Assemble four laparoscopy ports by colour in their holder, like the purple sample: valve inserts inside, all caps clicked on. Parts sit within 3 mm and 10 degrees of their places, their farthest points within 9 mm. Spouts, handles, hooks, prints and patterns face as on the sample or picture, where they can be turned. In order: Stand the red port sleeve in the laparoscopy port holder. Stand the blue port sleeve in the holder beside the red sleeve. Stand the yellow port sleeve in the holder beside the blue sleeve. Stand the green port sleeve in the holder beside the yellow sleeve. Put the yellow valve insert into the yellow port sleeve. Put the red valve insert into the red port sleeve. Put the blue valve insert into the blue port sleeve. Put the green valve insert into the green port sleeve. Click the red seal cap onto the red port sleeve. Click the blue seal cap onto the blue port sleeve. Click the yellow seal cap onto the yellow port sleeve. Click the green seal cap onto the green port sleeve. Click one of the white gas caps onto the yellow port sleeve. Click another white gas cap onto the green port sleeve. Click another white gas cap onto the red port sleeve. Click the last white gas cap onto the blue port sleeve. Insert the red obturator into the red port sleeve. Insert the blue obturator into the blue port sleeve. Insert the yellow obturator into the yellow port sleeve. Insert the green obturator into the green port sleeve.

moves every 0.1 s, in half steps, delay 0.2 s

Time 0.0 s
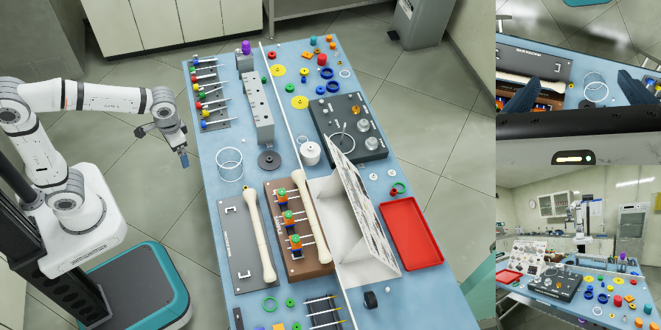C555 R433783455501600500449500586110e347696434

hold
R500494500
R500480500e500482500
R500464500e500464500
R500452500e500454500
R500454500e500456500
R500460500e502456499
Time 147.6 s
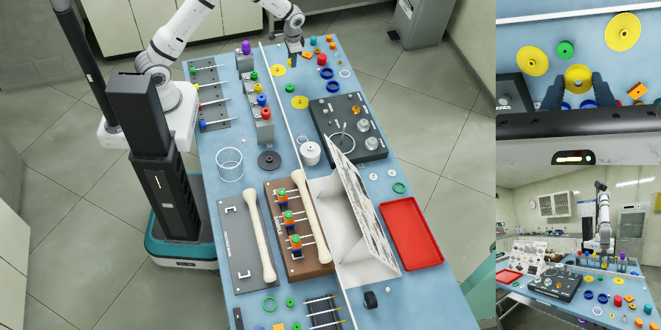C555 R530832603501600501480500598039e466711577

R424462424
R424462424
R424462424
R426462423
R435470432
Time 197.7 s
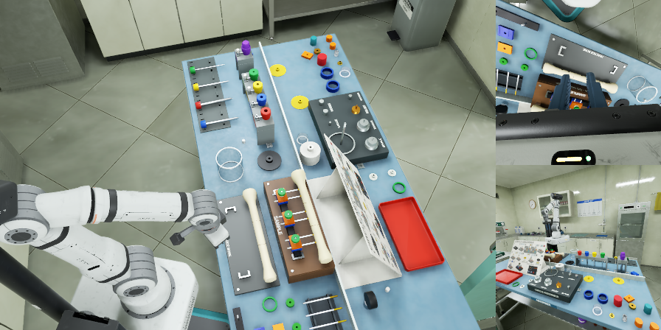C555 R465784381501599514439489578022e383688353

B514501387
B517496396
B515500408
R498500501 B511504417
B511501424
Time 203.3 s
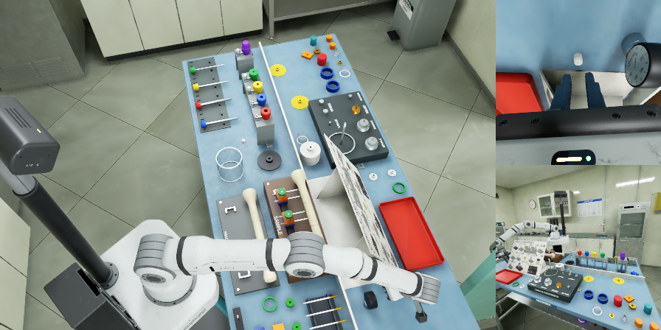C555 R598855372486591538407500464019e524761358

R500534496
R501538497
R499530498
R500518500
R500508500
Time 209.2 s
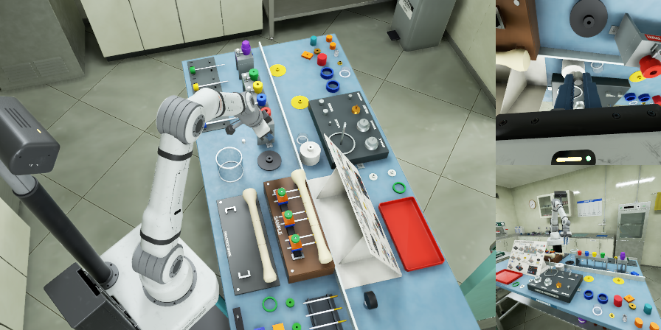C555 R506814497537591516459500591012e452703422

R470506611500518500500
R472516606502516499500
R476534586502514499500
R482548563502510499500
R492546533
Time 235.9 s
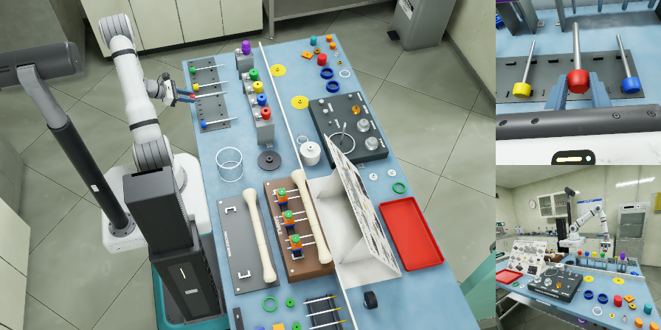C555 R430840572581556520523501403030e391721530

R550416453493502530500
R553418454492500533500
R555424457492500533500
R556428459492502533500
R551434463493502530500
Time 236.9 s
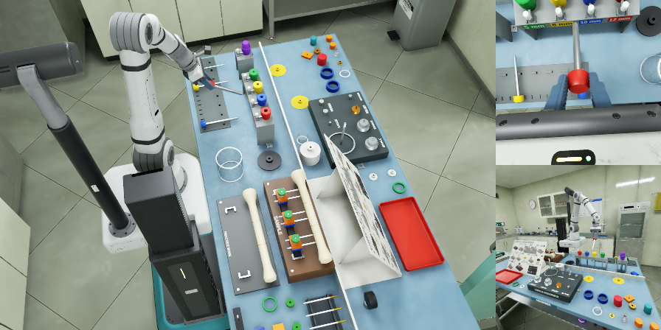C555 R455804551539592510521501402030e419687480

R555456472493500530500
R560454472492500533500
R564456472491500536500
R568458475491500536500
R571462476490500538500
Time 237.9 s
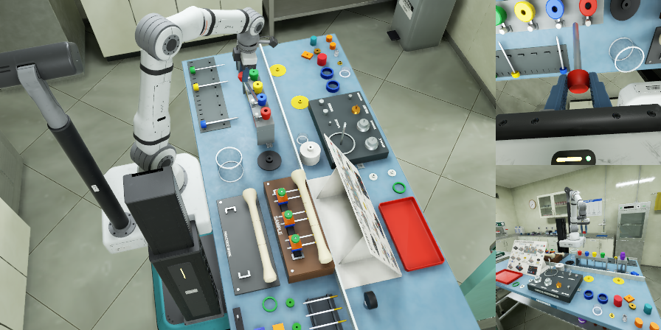C555 R488784538478598496520501402030e440691481

R566500489491500531500
R551516490493500526500
R529524495496500515500
R513524498
R500514500
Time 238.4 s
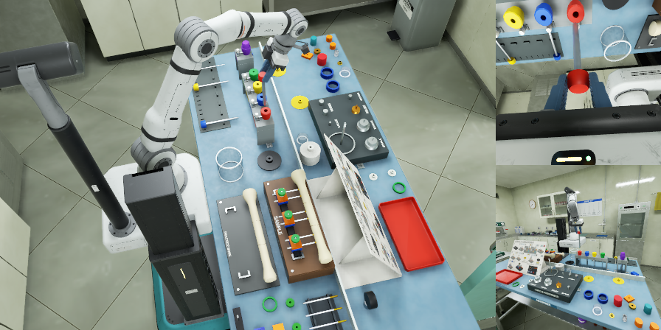C555 R503785536454588490520500402030e460702490

hold
R500500500
hold
R500500500
R500508500
R500514500
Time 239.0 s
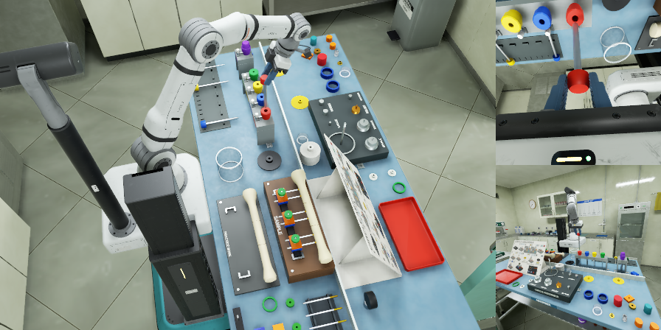C555 R503787536455589490520500402030e461702490

R499516498
R499516498
R500518500
R500520500
R500526500
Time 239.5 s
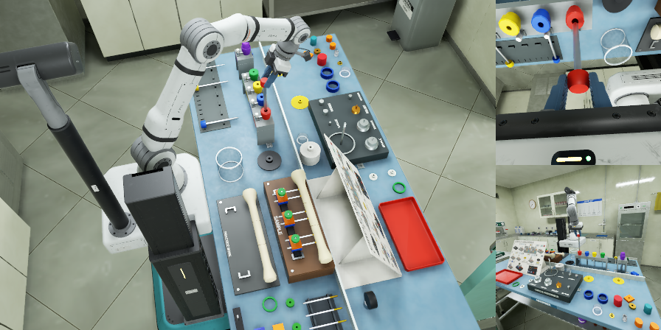C555 R503790535455589490520500402030e461703491

R500530500
R500522500
hold
hold
hold
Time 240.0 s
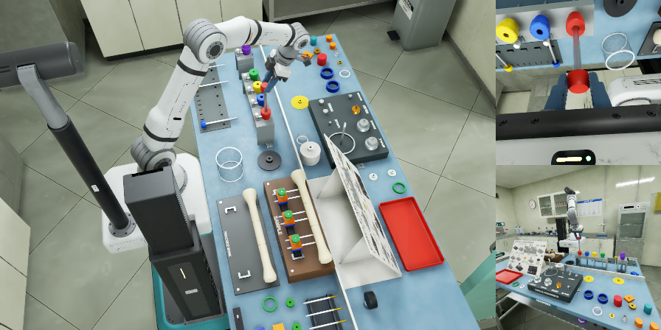C555 R504796536455589490520500402030e463705492

R500516500
R503538501
R503566501
R501586502
R500596500500500500500
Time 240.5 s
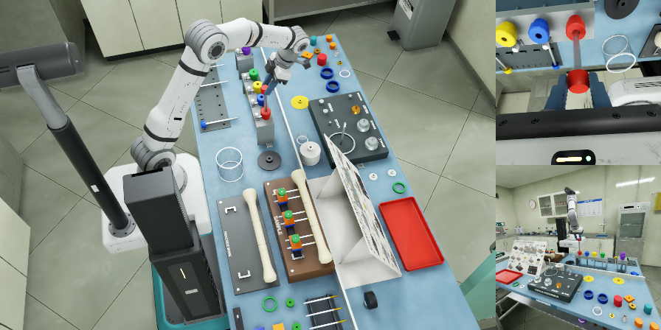C555 R504803536454588490520500402030e465707494

R500594500
R500578500
R498558501
R497538499
R497526499
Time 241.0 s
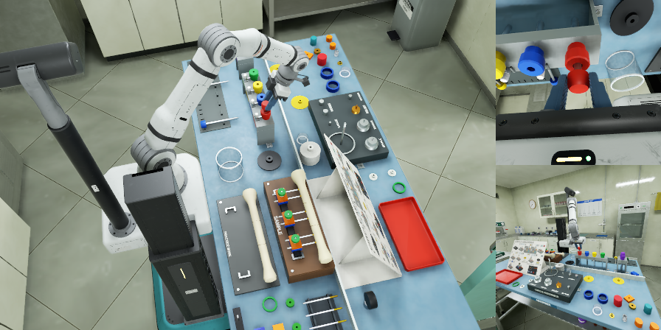C555 R504823536454588490520499402030e472715499

R499514498
hold
R500504500
R500502500
R500500500
R500500500500500500512
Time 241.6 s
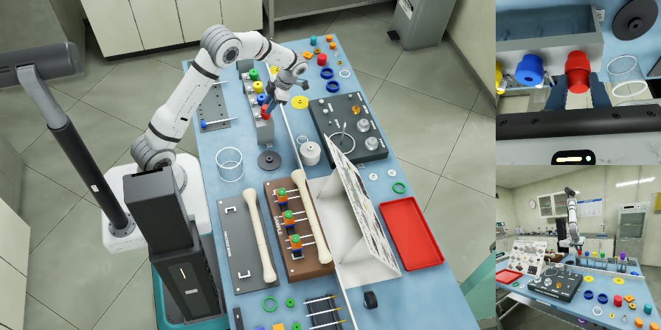C555 R504825536454588490520500402030e473716499

hold
hold
hold
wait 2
R505482502
R508466503
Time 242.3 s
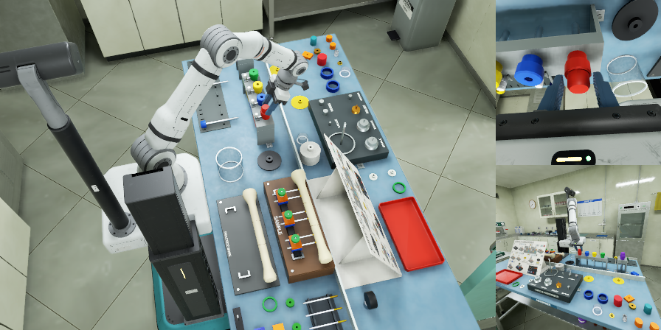C555 R504826536454588490520500402042e473716499

R505452502499500494500
R496452502496500488500
R476462505494500479500
R459476507491500469500
R447484506490500462500
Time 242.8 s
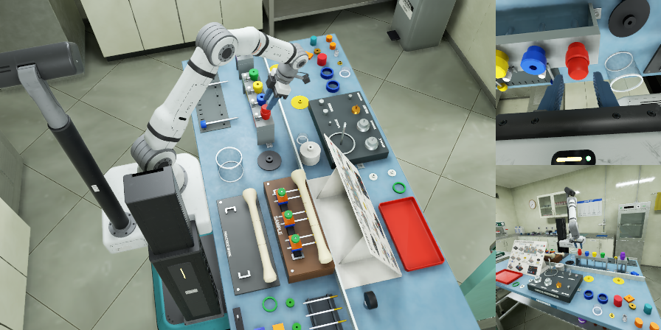C555 R504816536459591489520497402042e466709497

R443488506492498462500
R443494506492498462500
R442496509494498461500
R442500509496498462500
R440502510498496461500
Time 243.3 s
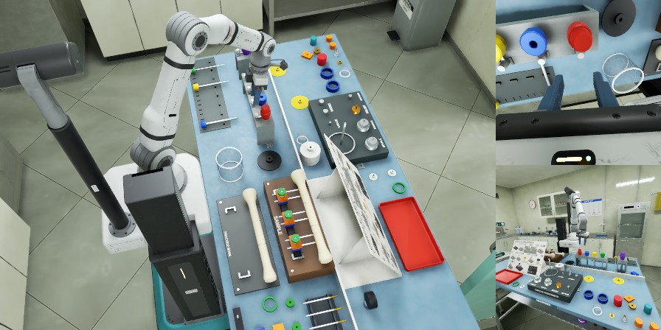C555 R492813538487598482518485403042e450699495

R439508508498496461500
R438512511501496462500
R438516511504498462500
R440520510505498462500
R440524510508496462500
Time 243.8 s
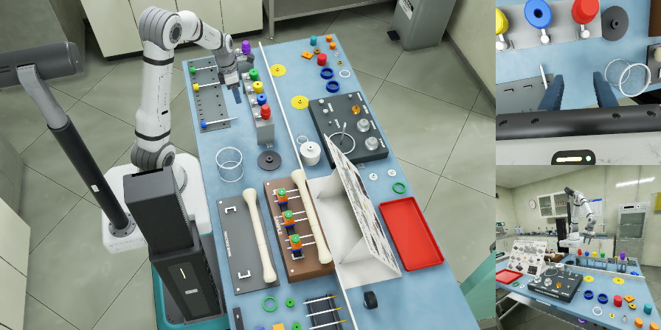C555 R475815541526595481513477404042e431693494

R441528512509494464500
R441530512510494466500
R443534511513496467500
R441540512514494466500
R439544512517494467500
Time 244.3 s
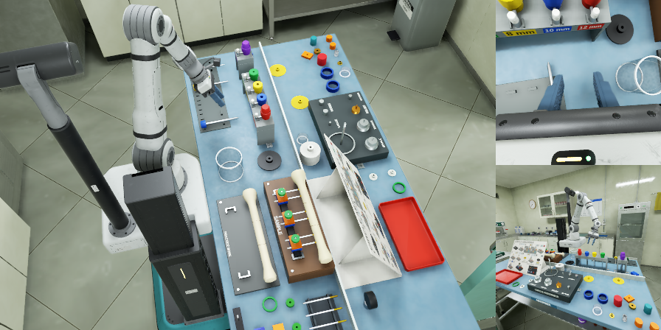C555 R461821543553584488511480403042e421695500

R437548513517492467500
R438552515519490466500
R440558514520488468500
R442560513521488470500
R449562510519490475500
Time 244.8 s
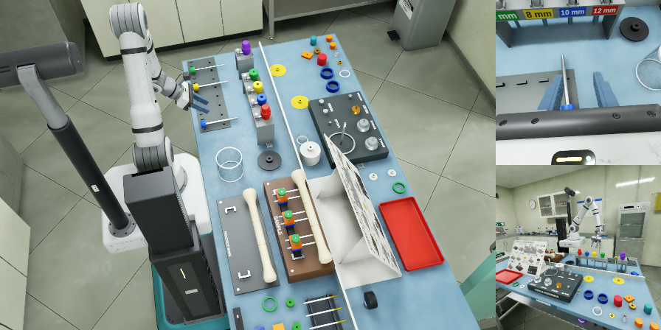C555 R444834547578562505514492401042e399711522

R462564508515492481500
R479552504508496489500
R492534502503498496500
R499516498
hold
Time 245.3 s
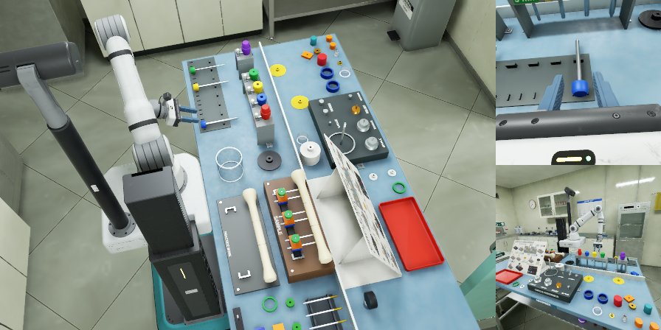C555 R433849550587546518520501402042e384730535

R500500500
hold
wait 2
R507512501
R514528502
R520542504
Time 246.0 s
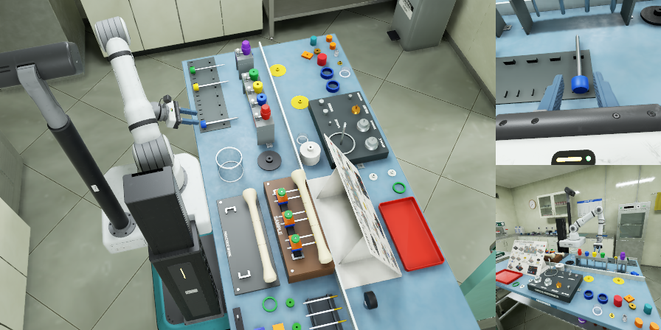C555 R433850549587547518520501402042e384730535

R522548505
R520538504
R514524502
R505512502
R502506499
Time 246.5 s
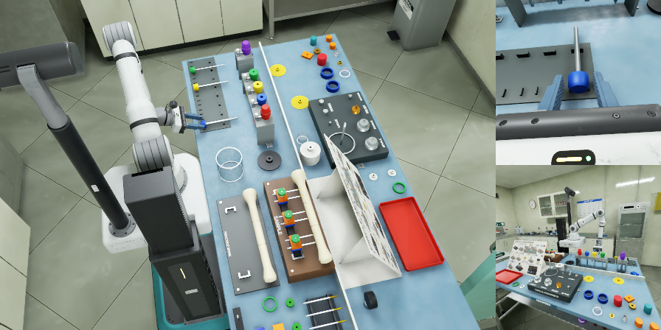C555 R438860551587547518520501402042e387741542

hold
hold
R500500500500500500460
R500500500500500500460
R500500500500500500460
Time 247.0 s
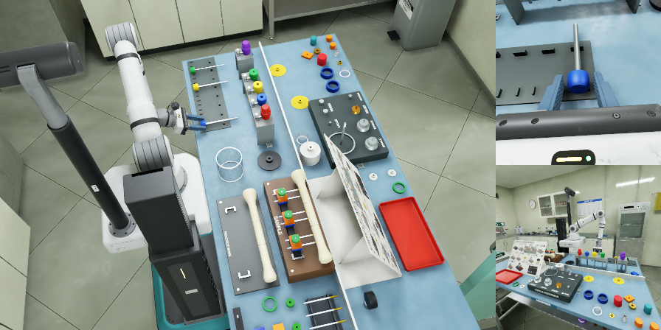C555 R439861551587547518520501402041e387742543

R500500500
hold
hold
R493484499
R485464496
R481434498497502504500
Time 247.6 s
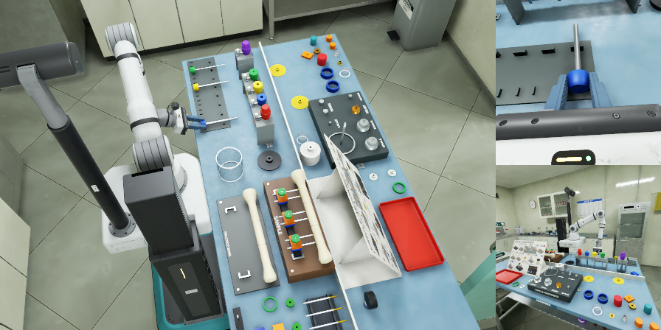C555 R439861551587547518520501402030e387741542

R486412503495504507500
R504400512491508513500
R522398518487512520500
R541402524485514523500
R550406529484516526500
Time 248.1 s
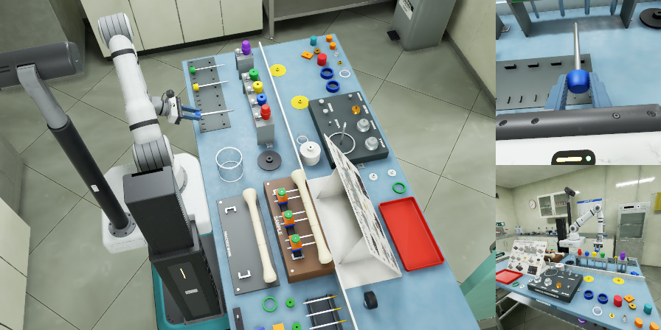C555 R436844551584552514518498402030e390722531

R555410529483514529500
R556412528484514530500
R559416524485512532500
R560420522487510533500
R560424517488510535500
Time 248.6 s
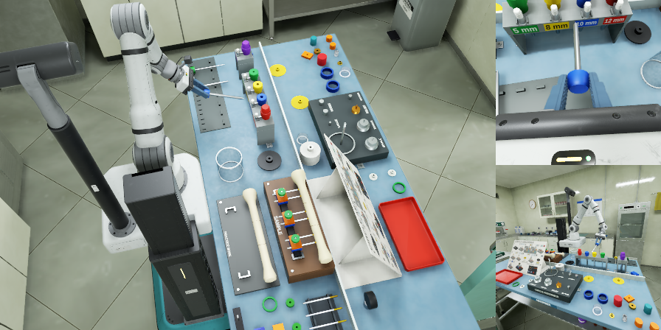C555 R450818558567574493505486401030e413698508

R560428513489508537500
R561436510492506538500
R561442505495504538500
R559448502495502538500
R557452498497502539500
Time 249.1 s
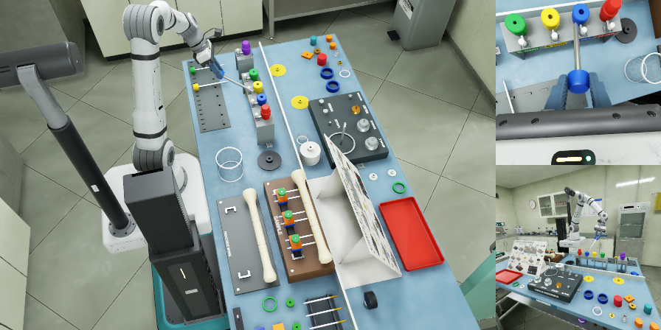C555 R465800562539590482504479402030e425694498

R556458496499500538500
R557462494500500540500
R555468490502498539500
R555472488504498540500
R551474486506498539500
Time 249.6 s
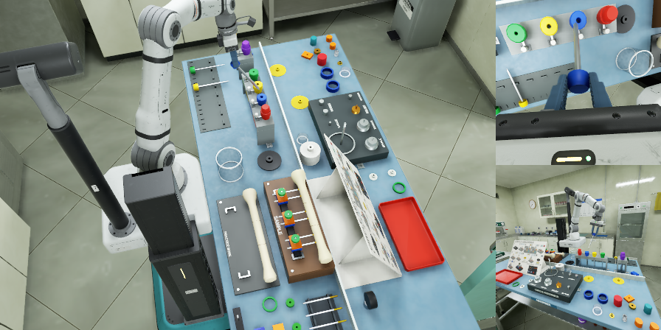C555 R480788561505598481511480403030e438696497

R552478483506498539500
R551482481508498538500
R548488480510498538500
R544500480509498536500
R538514483508498530500
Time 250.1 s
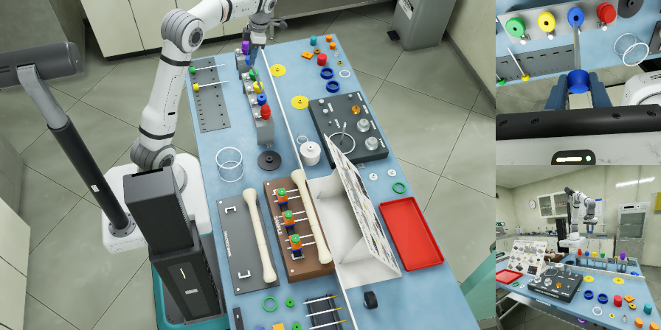C555 R493783557471595487518492402030e453702498

R524524490505498520500
R511524495
R501514497
R499506498
hold
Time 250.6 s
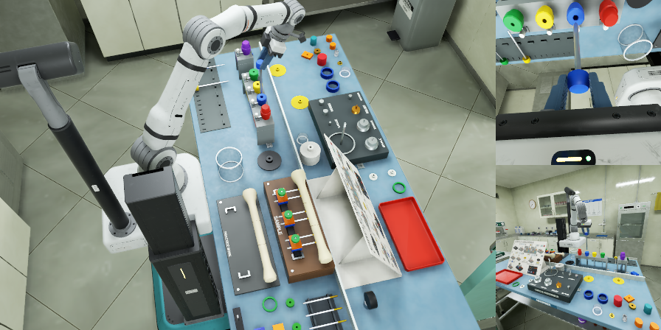C555 R500786554454588491520500402030e462708500

R500500500
hold
R498506501
R498514501
R500518500
R500516500
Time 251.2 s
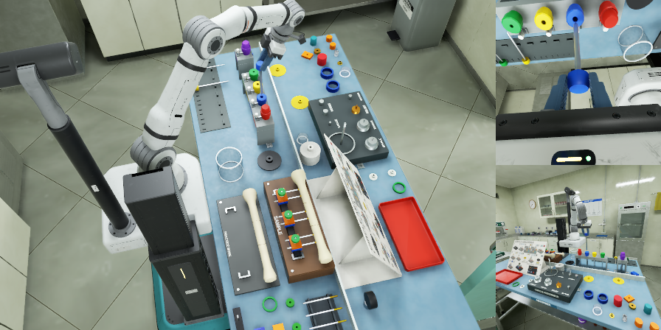C555 R500788554455589491520500402030e462708500

R500518500
R500520500
R500526500
R500530500
R500524500
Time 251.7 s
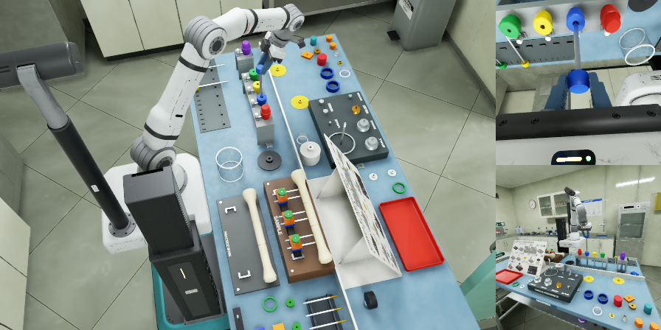C555 R500792554455589491520500402030e463709501

hold
hold
hold
R500516500
R500538500
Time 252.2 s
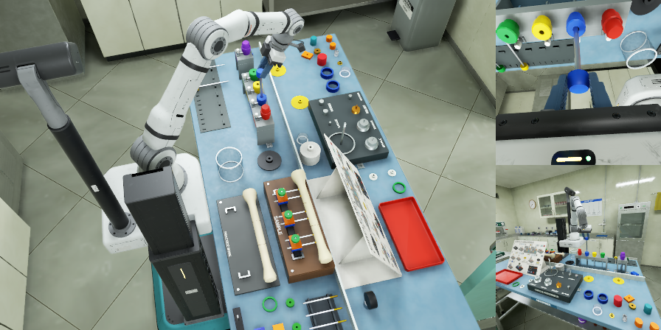C555 R500796554455589491520500402030e463710501

R500566500
R502586499
R500598500
R500596500500500500500
R500578500
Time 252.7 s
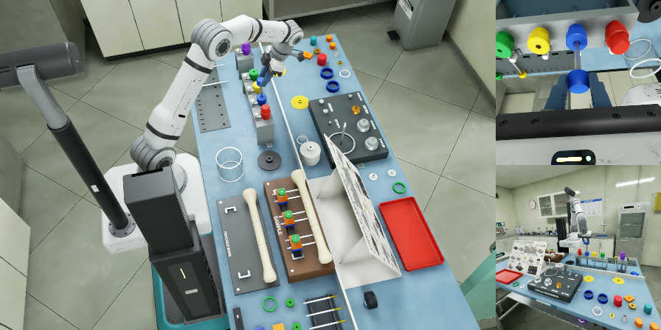C555 R500812554454588491520500402030e468715505

R500558500
R497538499
R497526499
R497514499
hold
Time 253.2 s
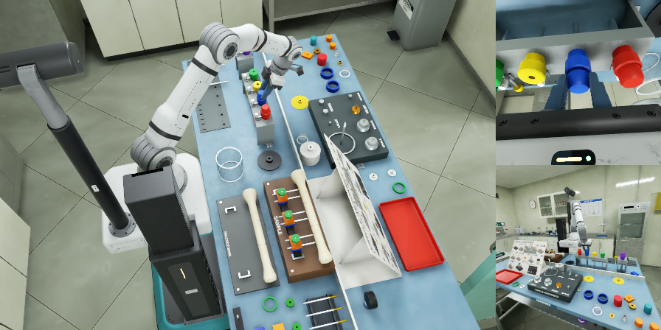C555 R500825554454588491520500402030e471721508

R500504500
R500502500
R500500500
R500500500500500500512
hold
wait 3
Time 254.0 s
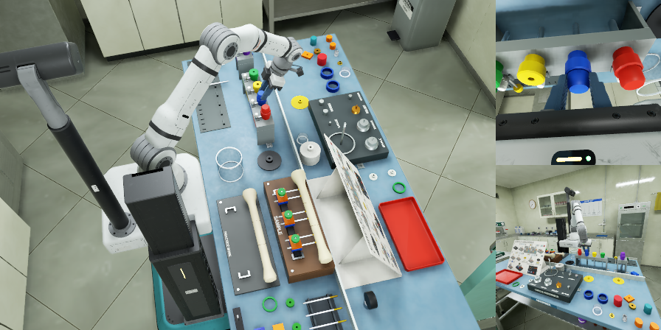C555 R500826554454588491520500402036e471721508

R500500500
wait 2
R504482500
R508466503
R507454505501500497500
R496454511501500493500
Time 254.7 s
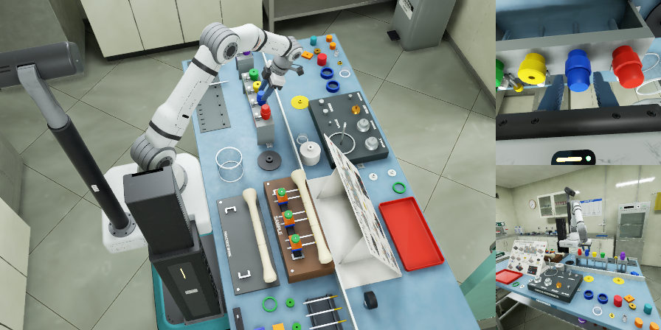C555 R501822554454588491520500402042e471720508

R477468521503500483500
R454486529505500473500
R438500537507500465500
R434506542508500462500
R432512543508500462500
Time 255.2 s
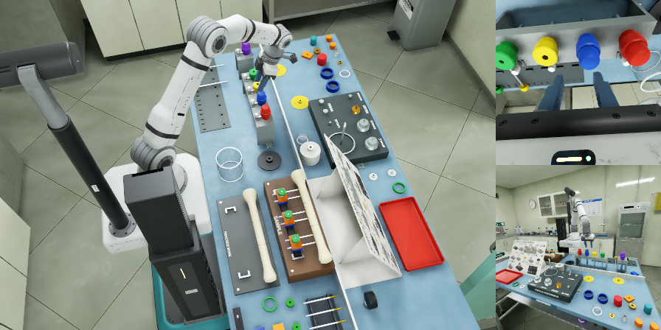C555 R495816559467594493520500402042e463713506

R432516543508500462500
R432518543508500462500
R431520541508500462500
R433522540508500462500
R436524541508500462500
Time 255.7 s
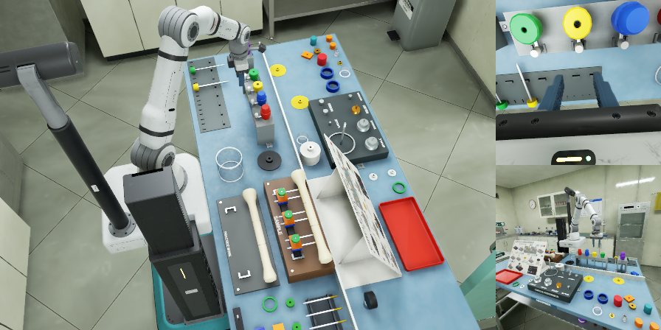C555 R476820571504600501520500402042e441703508

R437524540509500464500
R440524537508500467500
R442522536509500469500
R442524536506500468500
R438528537507500465500
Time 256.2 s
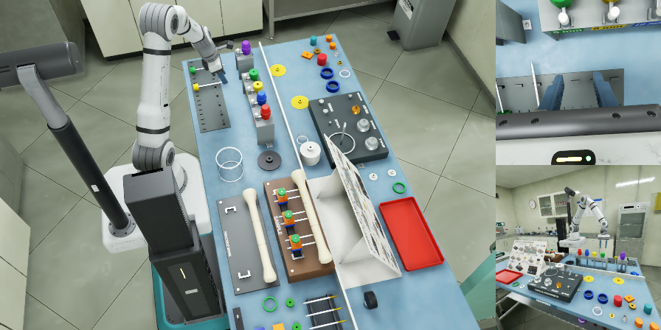C555 R461826580532595507520500402042e429703513

R435530539509500464500
R433530540508500462500
R434530542508500462500
R432532543510500462500
R429532542510500462500
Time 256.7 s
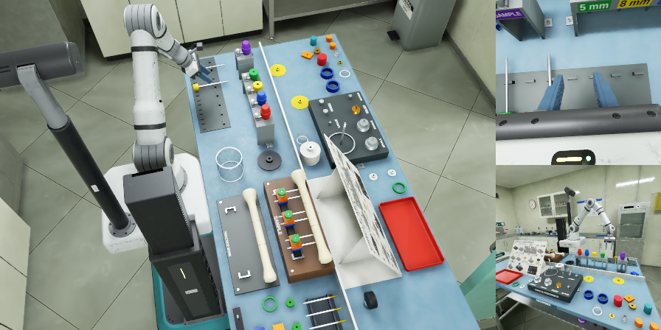C555 R443834591562577513520500402042e410715528

R428534540508500462500
R430536539508500462500
R443542533506500468500
R456546524505500475500
R476542514
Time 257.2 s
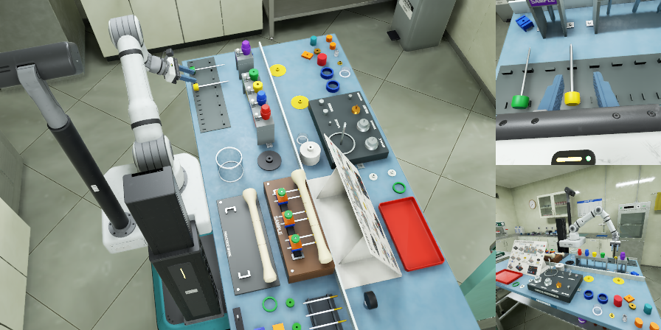C555 R425843602583552517520500402042e390736541

R492530506502500495500
R498516501
hold
hold
hold
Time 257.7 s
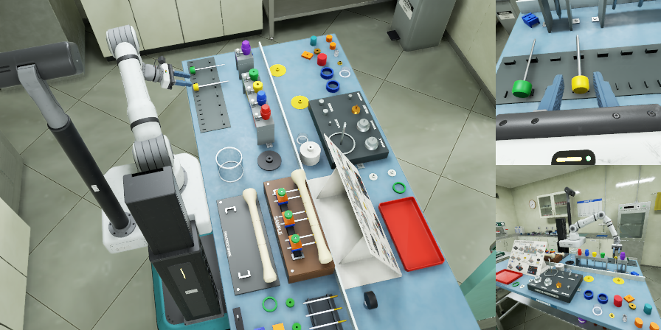C555 R422850604587547518520501402042e386746544

R509512500
R516526501
R521542503
R522546505
R520538504
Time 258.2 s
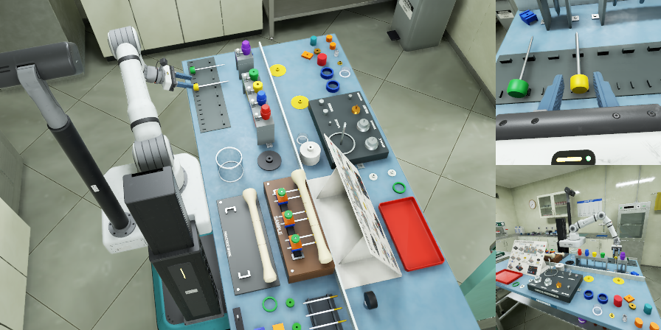C555 R424853604587547518520501402042e387748545

R514524502
R507512501
hold
hold
R500500500500500500460
